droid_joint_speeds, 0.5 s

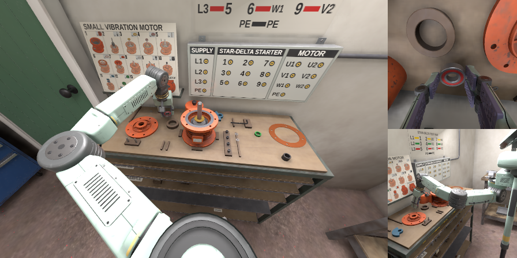R joints -71 98 81 90 93 82 148, 805 252 61, 34 8 -94, -21 98 0, 45. Torso joints 618. Base. Head 9 43. Camera 238 13 492, 72 11 -68, 15 -99 0

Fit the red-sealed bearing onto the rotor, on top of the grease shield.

[0.04, 0.25, -0.26, -0.03, -0.23, 0.27, -0.06, 0.78, 0.000, 0.000, 0.000, 0.000, 0.00, 0.00]
